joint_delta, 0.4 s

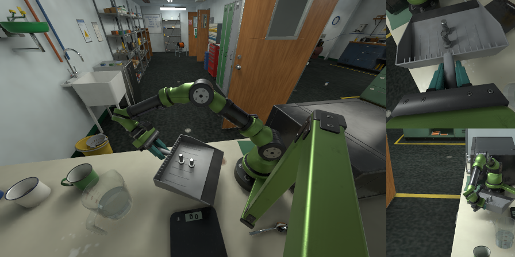R joints -23 51 11 64 -50 137 -37, 343 216 129, -65 -21 -73, -30 95 0, 26. Camera 31 431 558, 46 -63 -63, -81 -59 0

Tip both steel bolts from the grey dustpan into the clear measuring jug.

R549490474455542567547474
